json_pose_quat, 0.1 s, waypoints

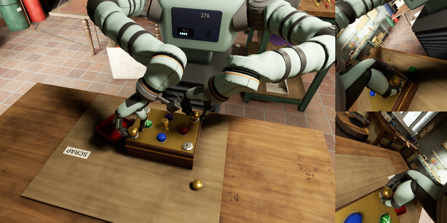R 606 -76 117, 0 0 -100, 44 -90 0, 28, tips 13 19 104, 20 60 105, 5 60 106. L 506 75 117, 0 0 -100, 31 95 0, 28, tips 13 -19 104, 20 -59 105, 5 -59 105. Base. Camera 947 119 558, -68 -20 -70, -26 97 -2
{"right": {"position": [0.606, -0.076, 0.117], "rotation": [0.002, 0.974, 0.225, 0.001], "gripper": 0.028, "thumb": [0.013, 0.019, 0.104], "index": [0.020, 0.060, 0.105], "middle": [0.005, 0.060, 0.106]}, "left": {"position": [0.506, 0.075, 0.117], "rotation": [0.001, 0.157, 0.988, 0.000], "gripper": 0.028, "thumb": [0.013, -0.019, 0.104], "index": [0.020, -0.059, 0.105], "middle": [0.005, -0.059, 0.105]}, "base": [0.000, 0.000, 0.000]}

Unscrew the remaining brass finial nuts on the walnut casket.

{"right": {"position": [0.606, -0.075, 0.117], "rotation": [0.001, 0.974, 0.226, 0.000], "gripper": 0.017, "thumb": [0.013, 0.024, 0.104], "index": [0.020, 0.056, 0.105], "middle": [0.006, 0.052, 0.105]}, "left": {"position": [0.507, 0.075, 0.116], "rotation": [0.001, 0.156, 0.988, 0.000], "gripper": 0.019, "thumb": [0.013, -0.023, 0.104], "index": [0.020, -0.054, 0.105], "middle": [0.005, -0.055, 0.105]}}
